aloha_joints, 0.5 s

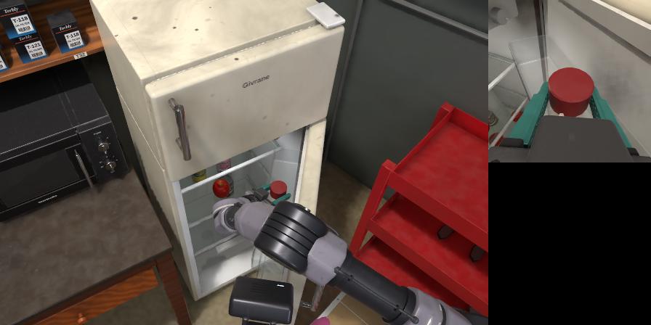R joints -113 60 -25 92 144 -65 -24, 367 528 190, 89 2 -45, 3 -100 0, 51. Camera -260 59 1306, 44 44 -78, 71 -71 0
[-1.978, 1.049, -0.431, 1.604, 2.518, -1.137, -0.417, 0.64]

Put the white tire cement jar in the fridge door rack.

[-1.975, 1.063, -0.427, 1.597, 2.516, -1.136, -0.410, 0.51]
